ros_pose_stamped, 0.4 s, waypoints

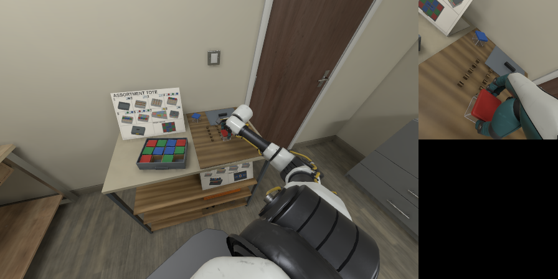R 469 -531 118, 0 -1 -100, 92 -38 0, 46, tips 15 16 124, 24 77 125, 7 77 125, -10 41 59, -21 41 54. Base. Head -40 43. Camera 60 -59 661, 55 -46 -69, -64 -77 1
pose: {position: {x: 0.4692, y: -0.5308, z: 0.1180}, orientation: {x: 0.831, y: 0.556, z: -0.002, w: 0.004}}
gripper: {position: 0.0465}
thumb: {thumb_x: 0.0150, thumb_y: 0.0155, thumb_z: 0.1245}
index: {index_x: 0.0241, index_y: 0.0771, index_z: 0.1252}
middle: {middle_x: 0.0068, middle_y: 0.0770, middle_z: 0.1251}
ring: {ring_x: -0.0096, ring_y: 0.0410, ring_z: 0.0594}
little: {little_x: -0.0213, little_y: 0.0406, little_z: 0.0538}
base: {forward: 0.0000, left: 0.0000, turn_left: 0.000}
head: {pan: -0.690, tilt: 0.754}

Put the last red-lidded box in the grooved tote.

pose: {position: {x: 0.4880, y: -0.4527, z: 0.1173}, orientation: {x: 0.736, y: 0.677, z: -0.004, w: 0.011}}
gripper: {position: 0.0315}
thumb: {thumb_x: 0.0150, thumb_y: 0.0181, thumb_z: 0.1245}
index: {index_x: 0.0240, index_y: 0.0761, index_z: 0.1252}
middle: {middle_x: 0.0067, middle_y: 0.0755, middle_z: 0.1248}
ring: {ring_x: -0.0096, ring_y: 0.0412, ring_z: 0.0627}
little: {little_x: -0.0213, little_y: 0.0398, little_z: 0.0552}
base: {forward: -0.0003, left: -0.0008, turn_left: 0.000}
